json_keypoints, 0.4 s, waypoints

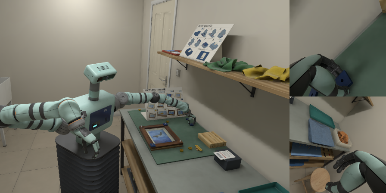R 408 -357 1153, 0 0 -100, 100 3 0, 33, tips 13 17 105, 20 62 105, 6 62 105. L 475 770 851, 0 0 -100, -57 -82 0, 29, tips 12 -16 105, 20 -57 105, 6 -58 105. Base. Camera 927 -808 1635, -49 81 -33, 84 54 5
{"right": {"points": [407.7, -357.4, 1273.0, 381.3, -358.3, 1153.0, 434.1, -356.6, 1152.9], "thumb": [12.8, 16.5, 104.6], "index": [20.1, 62.1, 105.0], "middle": [5.6, 61.8, 105.1]}, "left": {"points": [475.0, 769.6, 971.2, 460.9, 749.3, 851.3, 488.8, 789.8, 851.2], "thumb": [12.2, -15.6, 104.7], "index": [19.9, -57.1, 105.5], "middle": [5.7, -57.6, 105.1]}, "base": [0.0, 0.0, 0.000]}

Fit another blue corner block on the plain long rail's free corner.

{"right": {"points": [407.9, -356.3, 1273.2, 381.7, -357.0, 1153.1, 434.2, -355.7, 1153.2], "thumb": [12.8, 16.9, 103.8], "index": [20.1, 62.0, 106.0], "middle": [5.5, 61.3, 105.1]}, "left": {"points": [475.9, 769.0, 1030.0, 465.9, 754.5, 910.0, 486.0, 783.4, 910.0], "thumb": [13.4, -29.8, 102.0], "index": [19.2, -50.5, 104.2], "middle": [5.3, -53.2, 103.7]}, "base": [0.1, 0.0, 0.000]}
